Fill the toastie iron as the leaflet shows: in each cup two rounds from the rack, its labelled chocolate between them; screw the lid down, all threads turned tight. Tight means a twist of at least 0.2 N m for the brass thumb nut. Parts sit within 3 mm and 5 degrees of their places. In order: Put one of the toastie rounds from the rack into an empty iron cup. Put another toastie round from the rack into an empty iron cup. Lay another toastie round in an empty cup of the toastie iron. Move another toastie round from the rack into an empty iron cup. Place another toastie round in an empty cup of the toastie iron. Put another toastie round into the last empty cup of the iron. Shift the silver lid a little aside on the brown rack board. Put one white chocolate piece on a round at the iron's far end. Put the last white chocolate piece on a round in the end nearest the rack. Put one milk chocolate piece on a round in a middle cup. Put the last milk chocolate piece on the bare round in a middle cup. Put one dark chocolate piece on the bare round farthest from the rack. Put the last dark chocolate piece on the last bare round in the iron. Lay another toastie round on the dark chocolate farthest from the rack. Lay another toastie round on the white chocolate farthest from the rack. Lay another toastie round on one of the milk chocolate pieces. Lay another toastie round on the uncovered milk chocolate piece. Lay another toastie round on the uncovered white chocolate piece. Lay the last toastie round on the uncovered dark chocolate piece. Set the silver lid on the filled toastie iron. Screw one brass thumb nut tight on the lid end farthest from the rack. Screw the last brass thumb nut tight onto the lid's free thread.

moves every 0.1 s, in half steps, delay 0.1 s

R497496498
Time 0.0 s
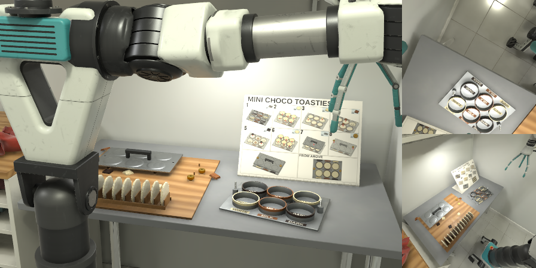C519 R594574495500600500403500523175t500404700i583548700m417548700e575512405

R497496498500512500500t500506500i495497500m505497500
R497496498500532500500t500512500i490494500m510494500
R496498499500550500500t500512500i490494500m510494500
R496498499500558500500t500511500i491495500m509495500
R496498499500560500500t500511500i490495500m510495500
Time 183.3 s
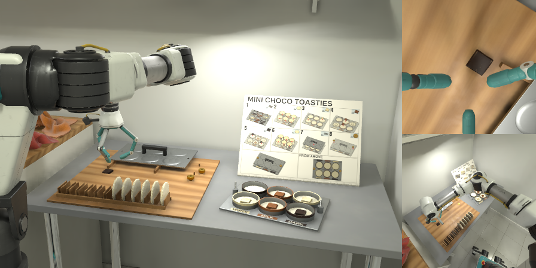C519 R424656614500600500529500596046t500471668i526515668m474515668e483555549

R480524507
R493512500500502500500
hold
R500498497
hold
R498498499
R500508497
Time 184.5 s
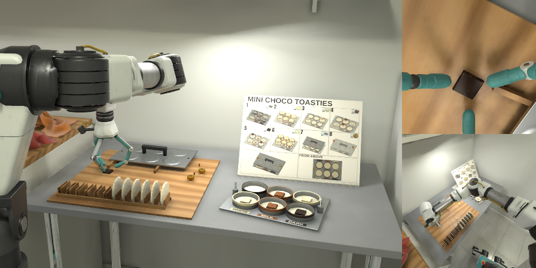C519 R422665615500600500531500595046t500471668i526515668m474515668e480560550

R500516497
hold
R498500499
Rt500503500i497499500m503499500
Rt500505500i496498500m505498500
Rt500505500i496497500
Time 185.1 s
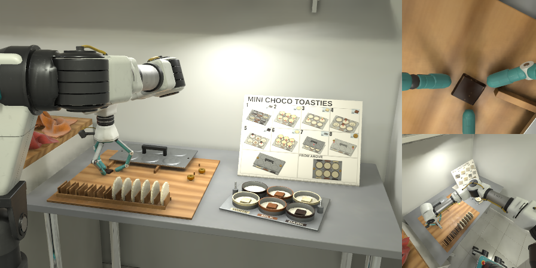C519 R422668615500600500531500595043t500472668i524514668m476514668e479562550

Rt500505500i496497500m504497500
Rt500505500i496497500m504497500
Rt500502499i497499499m502498499
Rt500503498i495498497m505497497
Rt500503498i494497497m506497497
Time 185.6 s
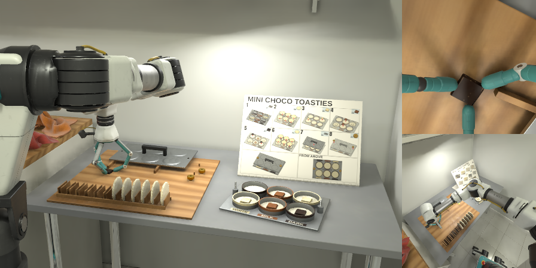C519 R422668615500600500531500595032t500478667i521511668m480511668e479562550

hold
hold
R497492498i494498497
R497482498m507499497
R498468499e503480502
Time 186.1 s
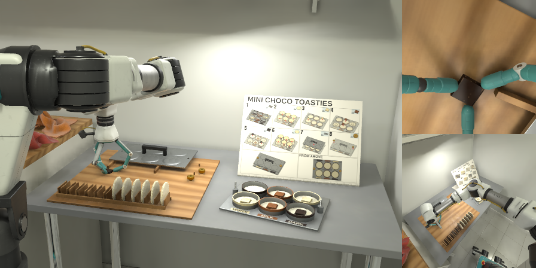C519 R422668615500600500531500595031t500480666i521510667m480510667e479562550

R502454497
R518436493m506498498
R540424487
R574432478500502500500i494499498
R603454469e587470460
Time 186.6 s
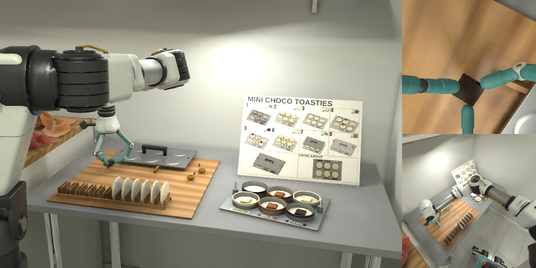C519 R426657614500600501531499595029t500481665i521509667m480509667e487554548

R601476471
R564488480
R526496489498502499500
hold
hold
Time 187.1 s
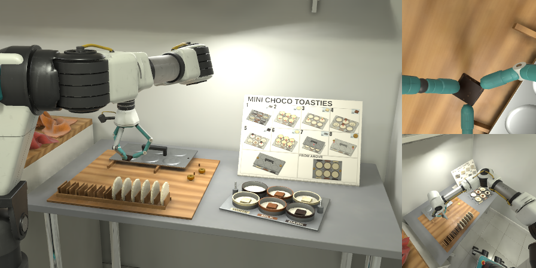C519 R441653610500600501533500595029t500481665i521509667m480509667e498551542

hold
R500500497
R498516499
R498534499
R497552498
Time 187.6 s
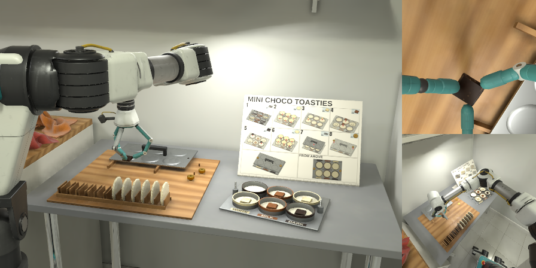C519 R441653610500600500533500594029t500481665i521509667m480509667e497552542

R500558497
R500552497
R498540499
R497528498
R497522498
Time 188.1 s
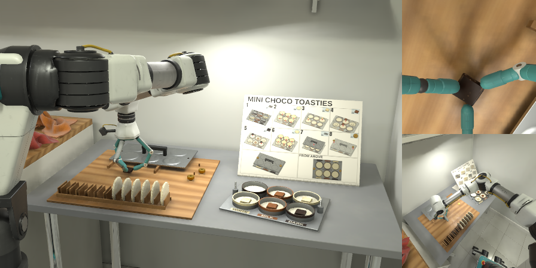C519 R441665610500600500533500594029t500481665i521509667m480509667e495558543

Rt500498500i497501498m503500498
R500506497t500493502i501503500m498503500
Rt500490502i504505500m495505500
Rt500492502i505504501m494505501
Rm496503501
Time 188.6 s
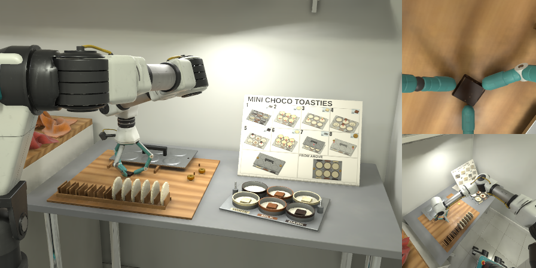C519 R441668610500600500533500594040t500473667i523513667m477513667e495560543

hold
hold
R498500499500502500500
R500502500500504500500t500503500i498499500m503498500
R500502500500504500500t500505500i496498500m505497500
Rt500505500
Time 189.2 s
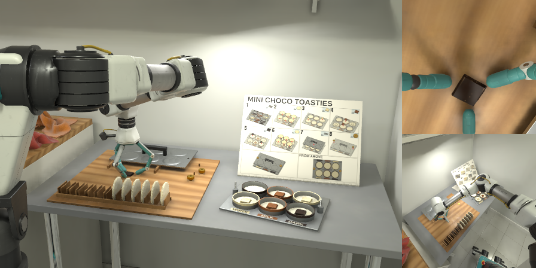C519 R441668610500600500534500594041t500473667i524514667m477513668e494560543

R498500499500502500500t500505500i496498500m505497500
Rt500505500i496498500m504498500
R498500499t500501500i499499500m501499499
Rt500501499i496498498m504498498
Rt500503498i494497497m506497497
hold
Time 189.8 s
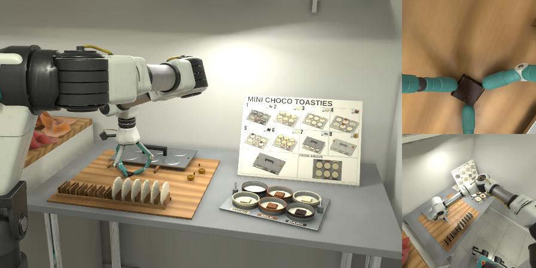C519 R441669610500600500535500594031t500479666i521511667m480510667e494560543

hold
R498492499t500502499e498492503
R498484499
R498468499
R504452495
R522432491
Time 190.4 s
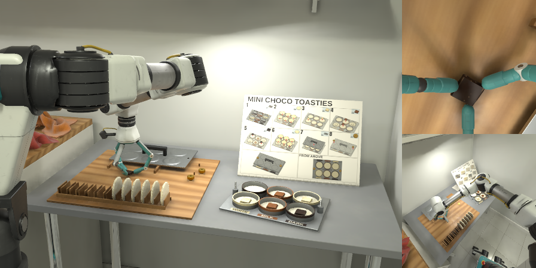C519 R441666610500600500535500594031t500480666i521511667m480510667e495557543

R544420485
R578432476m507498497
R605454469498502499500e576472444
R625478463e578482436
R630490462498502499500e576488432
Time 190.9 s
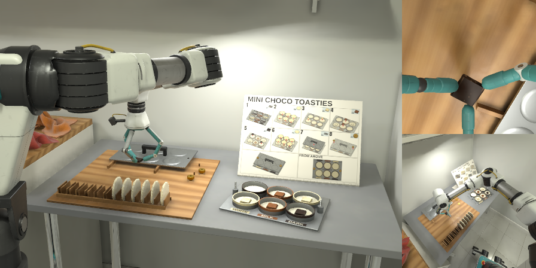C519 R456653606500600500536500593031t500480666i521511667m480510667e509551533

R631496460500502500500i493498497e572494429
R630498459500502500500e567496430
R631498460e562498426
R629496461498502499500e553500432
R631496460e547500433
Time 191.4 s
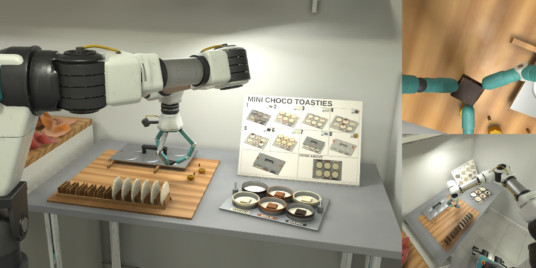C519 R485653598500600500537500593031t500480666i521511667m480510667e524550517

R631498460498504499500e544500431
R631498460e539500434
R631498460e534498438
R630496462501502498500
R630496462
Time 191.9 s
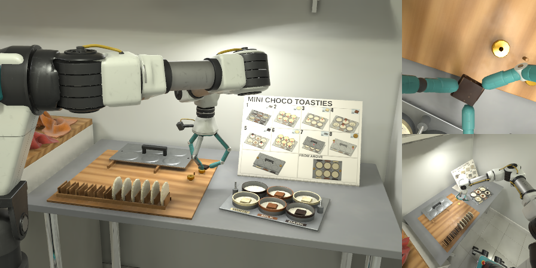C519 R514653589499600499539501592031t500480666i521511667m480510667e533549502

R630498462501502498500t500501500i493499497
R629502461
R620514462498502499500
R607530467
R574540478501502498500m507499497
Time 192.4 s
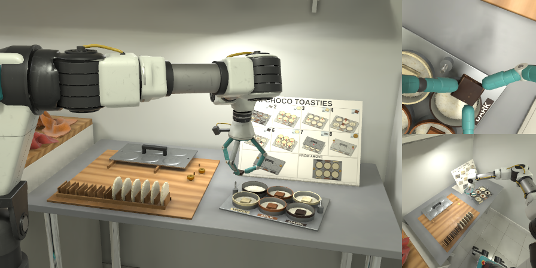C519 R540654582500600500540500592031t500479666i521512667m480510667e536550494

R541542485
R515528494
Ri493498497
hold
hold
